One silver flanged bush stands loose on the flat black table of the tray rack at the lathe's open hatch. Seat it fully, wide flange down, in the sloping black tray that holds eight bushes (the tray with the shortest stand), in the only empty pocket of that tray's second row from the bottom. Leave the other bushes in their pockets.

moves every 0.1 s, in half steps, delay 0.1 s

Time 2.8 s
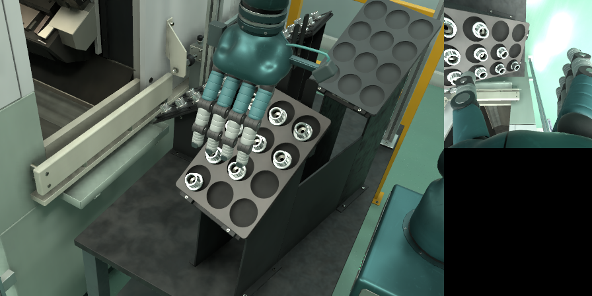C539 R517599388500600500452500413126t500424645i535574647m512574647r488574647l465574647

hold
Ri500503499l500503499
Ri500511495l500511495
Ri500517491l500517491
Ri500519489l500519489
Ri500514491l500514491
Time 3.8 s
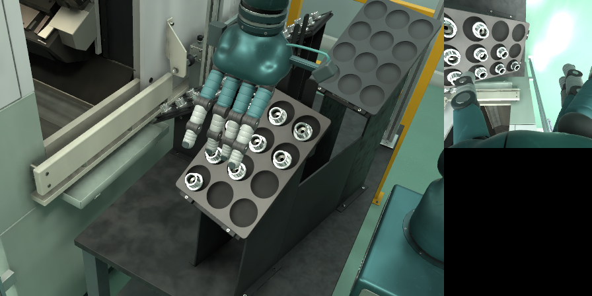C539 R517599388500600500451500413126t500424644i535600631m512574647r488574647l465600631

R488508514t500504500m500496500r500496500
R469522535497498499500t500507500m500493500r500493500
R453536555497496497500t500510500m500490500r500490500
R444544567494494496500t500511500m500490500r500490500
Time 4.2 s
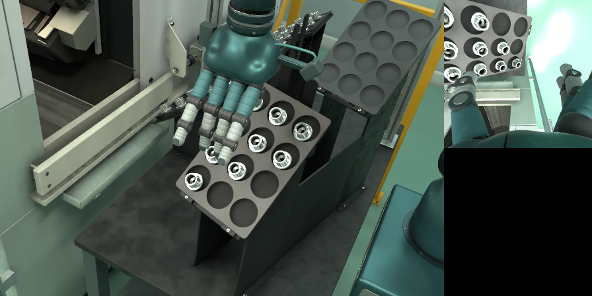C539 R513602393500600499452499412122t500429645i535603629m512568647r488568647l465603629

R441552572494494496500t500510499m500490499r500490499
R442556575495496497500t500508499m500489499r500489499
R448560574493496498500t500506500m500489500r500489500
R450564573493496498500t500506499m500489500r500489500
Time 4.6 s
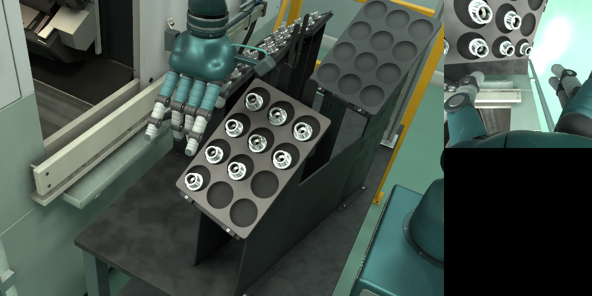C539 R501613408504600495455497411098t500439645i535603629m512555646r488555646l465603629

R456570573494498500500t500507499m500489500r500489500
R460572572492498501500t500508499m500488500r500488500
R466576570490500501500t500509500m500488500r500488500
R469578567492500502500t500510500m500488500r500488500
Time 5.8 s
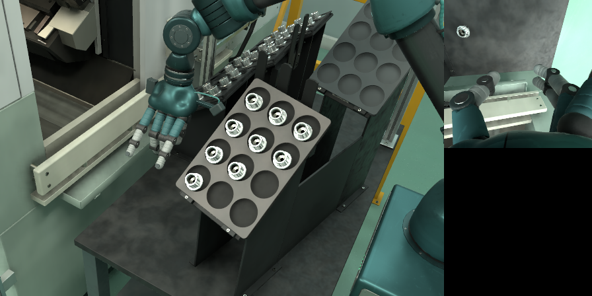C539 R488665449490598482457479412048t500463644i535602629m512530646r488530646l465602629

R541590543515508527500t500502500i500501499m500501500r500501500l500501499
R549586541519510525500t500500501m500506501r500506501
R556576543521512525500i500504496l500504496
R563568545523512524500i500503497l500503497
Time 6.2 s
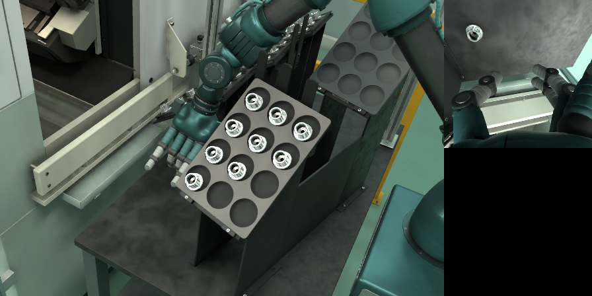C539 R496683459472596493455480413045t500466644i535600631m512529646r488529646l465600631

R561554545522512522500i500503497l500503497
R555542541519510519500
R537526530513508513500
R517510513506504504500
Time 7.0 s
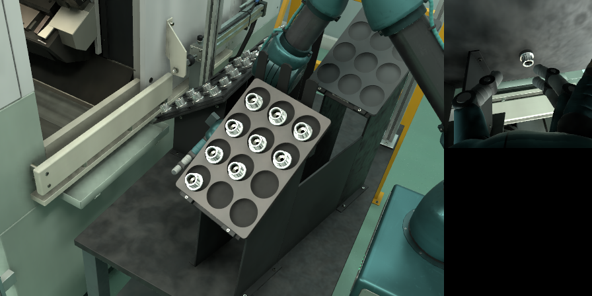C539 R509694469457590510450486414045t500467645i535600631m512530646r488530646l465600631

hold
R495502497
R471508488499498503500
R447516479498498507500
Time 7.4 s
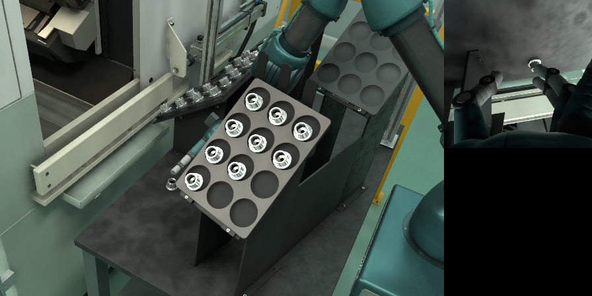C539 R508695469457590510450486414045t500467645i535600631m512530646r488530646l465600631

R442512483499496517500
R450500495502494525500
R468492504502496527500
R480492504503498522500
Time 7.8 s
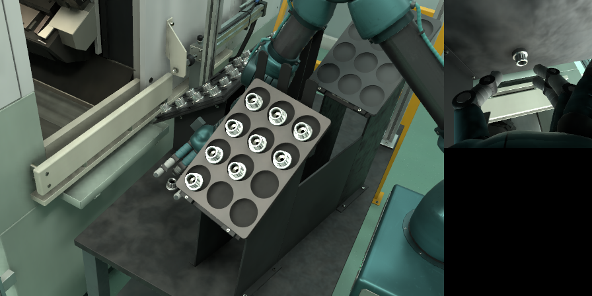C539 R497696466446584509455480413045t500467645i535600631m512530646r488530646l465600631

R490494503502498514500
R496498501
hold
hold
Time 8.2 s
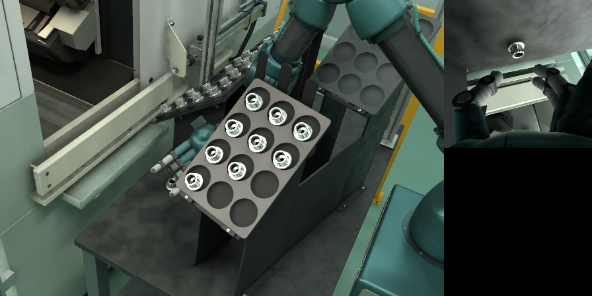C539 R495695467439579509458478412045t500467645i535600631m512530646r488530646l465600631

R489502497501500504500
R478502497502500508500
R482500497
hold
hold
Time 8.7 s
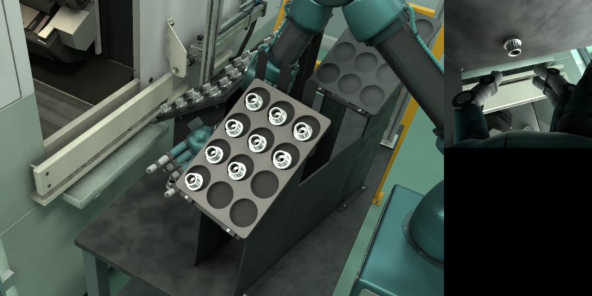C539 R492695467437577510459477412045t500467645i535600631m512530646r488530646l465600631

hold
R496524499t500504500i500502498m500497500r500497500l500502498
R493546498t500505500m500495500r500495500
R491552499t500505500
R492538501t500505500m500495500r500495500
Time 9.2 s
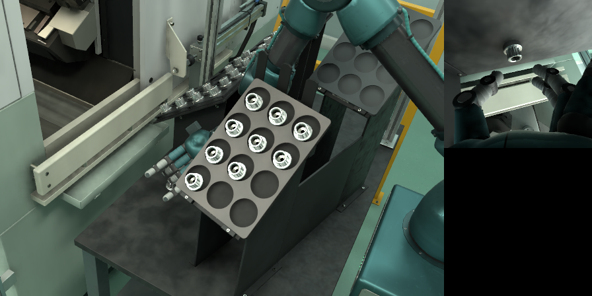C539 R491700466437577510459477412042t500469645i535600632m512528646r488528646l465600632

R494526502t500508498i500502498m500495499r500495499l500502498
R496516501t500502500i500503497m500499500r500499500l500503497
R498506501t500505499i500503497m500497500r500497500l500503497
Rt500500501m500501501r500501501
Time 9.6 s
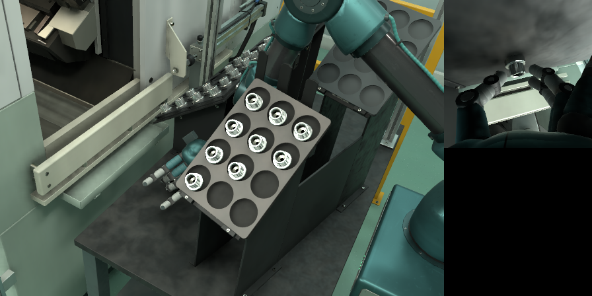C539 R489706467437577510459477412031t500474644i535599633m512523646r488523646l465599633

hold
Rt500499500
Rt500502500i500504496m500498500r500498500l500504496
Rt500505500m500494500r500494500
Rt500509500m500491500r500491500
Rt500511500m500489500r500489500
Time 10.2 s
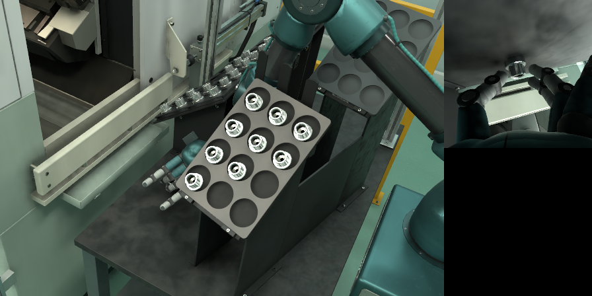C539 R489706466436577510459477412029t500475644i535598633m512522647r488522647l465598633

Rt500504499i500504496m500497499r500497499l500504496
Rt500513495i500502498m500490496r500491496l500502498
Rt500522489i500499501m500481491r500484492l500499501
Rt500528484i500496503m500475488r500480490l500496503
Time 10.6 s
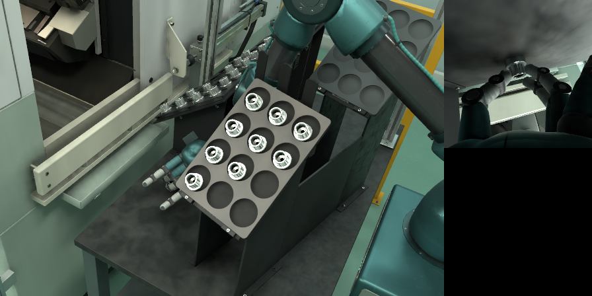C539 R489706467436577510459477412016t500481644i535598633m512517647r488514646l465598633

R498496501t500525486i500495504r500486493l500495504
R494472502499502496500t500524487i500495504m500470486r500491496l500495504
R487442504497502490500t500522489i500495504r500496499l500494504
R478418509495502485500t500521490l500496502
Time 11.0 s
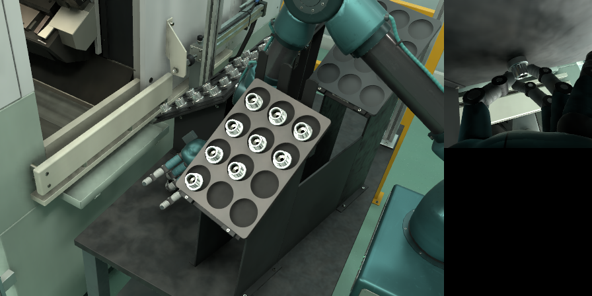C539 R489704467437577510458477412003t500487642i535593637m512520647r488497638l465593637

R470408518494502481500m500468485l500498502
R464402526495504478500t500522489l500496502
R463402535496506476500m500467485l500494503
R468404544496506476500
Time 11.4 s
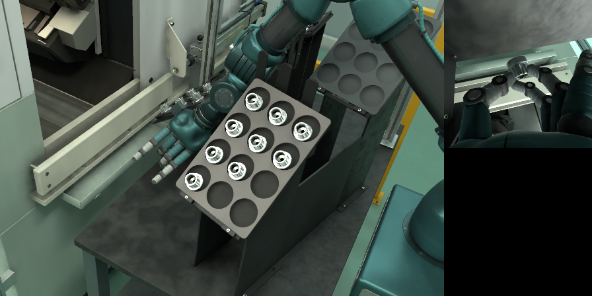C539 R483686470448585508454480414003t500487642i535588641m512520647r488497639l465589640

R476410556494506477500l500495503
R489416571493506479500r500496498l500495502
R501428582492506482500
R512440589493508483500
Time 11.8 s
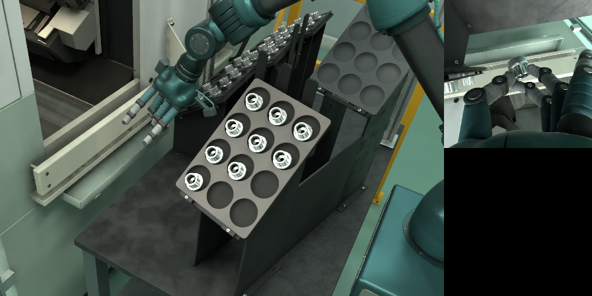C539 R479667482463593507447485417003t500487642i535588641m512520647r488497639l465582644

R520450592491508484500m500466484l500498501
R529462596491506484500
R536474598491506484500
R542488598489506485500
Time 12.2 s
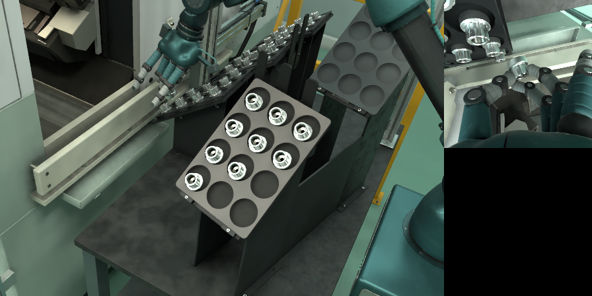C539 R483656501474597502441486420003t500487642i535588641m512520647r488496639l465578645

R548500596489506487500
R551514586491506486500
R551524574491506486500
R546532559492506490500
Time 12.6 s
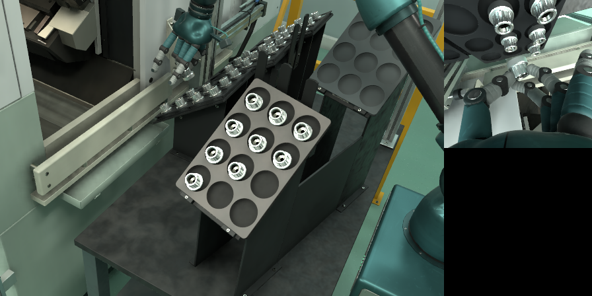C539 R493655520484599496436487424003t500487642i535588641m512520647r488496639l465578645

R537530543496504493500t500521490m500466483
R520518523498502494500
hold
R500500500
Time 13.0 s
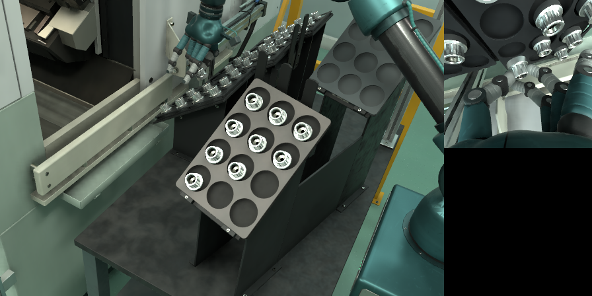C539 R501661530490599492433488427003t500487642i535588641m512520647r488496639l465577645

hold
R500502500
R501516497t500520491m500466484r500497499
R505532496
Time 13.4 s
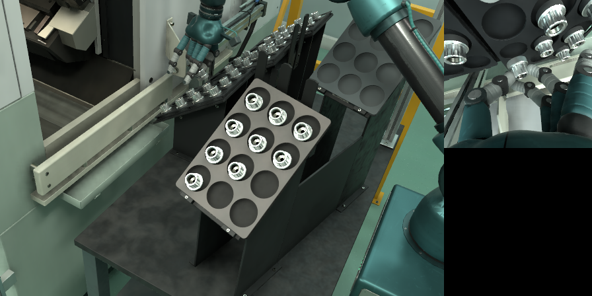C539 R501662530491599492433488427003t500487643i535588641m512520647r488496639l465577645

R507536496
R507528496t500519491m500468485r500498499
R503520497r500499499
R501514497t500518492m500469486r500499500
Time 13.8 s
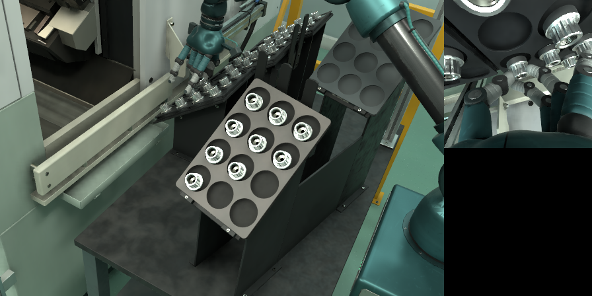C539 R502668529491599492433488427003t500486643i535588641m512519647r488496639l465577645

R502506499t500517492m500470486r500499500
Rr500500501
Rt500516493
Rr500500499
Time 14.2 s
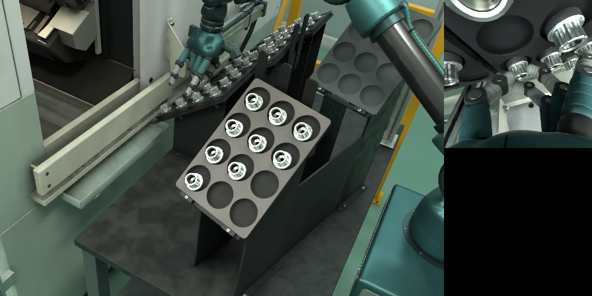C539 R502669529491599492433488427003t500486643i535588641m512519647r488496640l465577645

Rt500512495i500501499m500477491r500500499
Rt500504499i500501500m500492498r500501500
Rt500500499m500501500
Rt500500499i500501499
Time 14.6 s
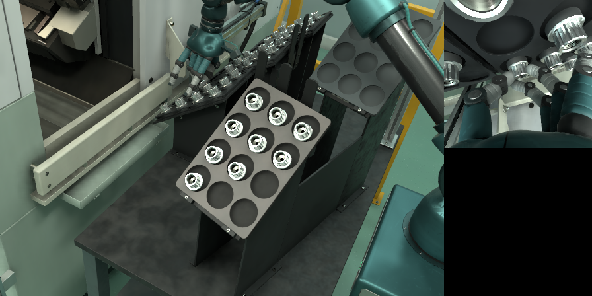C539 R502669529491599492433488427005t500485644i535587641m512520648r488497639l465577645

Rt500500499r500501500
Rt500499500i500499501m500500499
Rt500497500i500498502m500502500r500504501
Rt500492500i500505497m500506499r500512503l500508496
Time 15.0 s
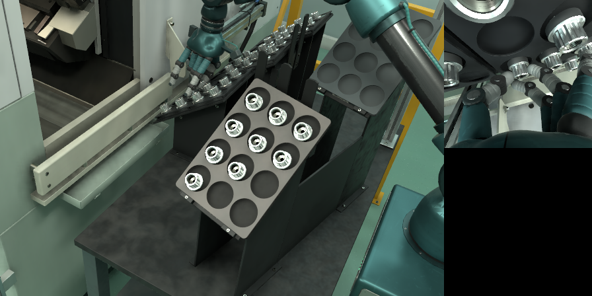C539 R502670529491599492433488427008t500484644i535588641m512522647r488498640l465577645

Rt500490500i500509494m500506499r500519505l500515491
Rt500493500i500508495m500503499r500523506l500519488
Rt500495501i500505496r500523505l500516490
Ri500505496m500498500r500513503l500512492
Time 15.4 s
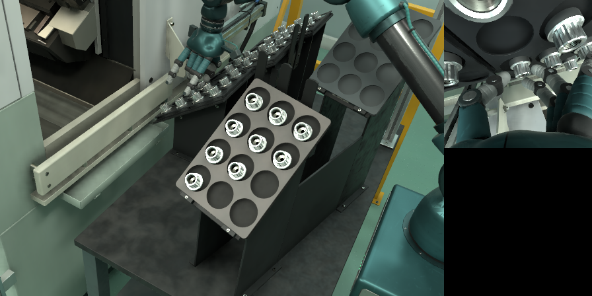C539 R502669529491599492433488426025t500479643i535594637m512527646r488517645l465592637

R500500500t500495502i500507494m500497500r500503501l500507495
R499490503t500494502i500507494m500496500l500503497
R497478503r500497500
R495462504t500497501i500503497
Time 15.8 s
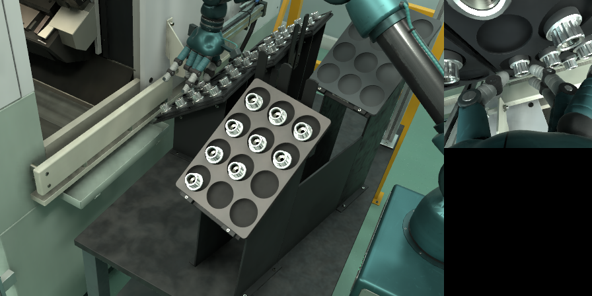C539 R502668529491599492433488427030t500476644i535600631m512524646r488524647l465601630

R494448502t500500499
R506436494t500501499
R518428484
R522426478t500501500
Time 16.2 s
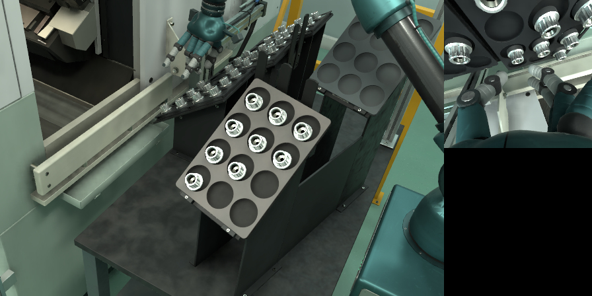C539 R502656528491599492433488427030t500475644i535602629m512523646r488523647l465602629

R521434481
R513464489
R505486496
hold
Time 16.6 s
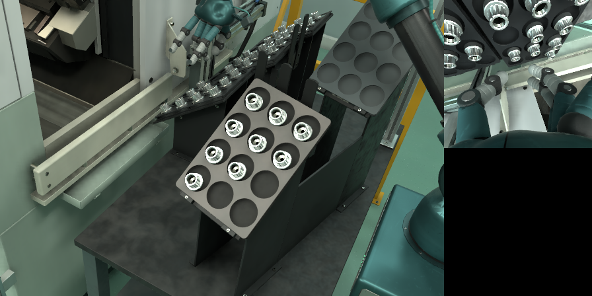C539 R506646525491599492433488427029t500475644i535602629m512523646r488523647l465602629

hold
hold
hold
hold
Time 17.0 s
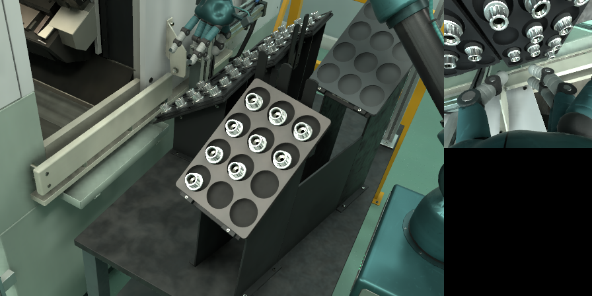C539 R506645525491599492433488427029t500475644i535602629m512523646r488523647l465602629

hold
hold
hold
hold
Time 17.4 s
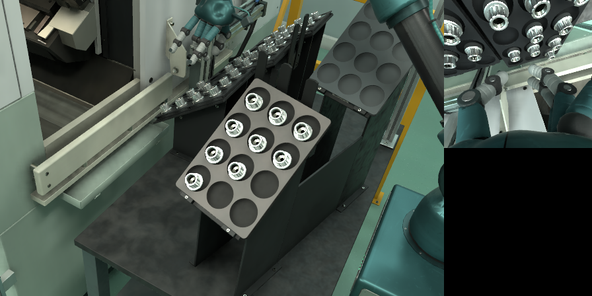C539 R506646525491599492433488427029t500475644i535602629m512523646r488523647l465602629

done
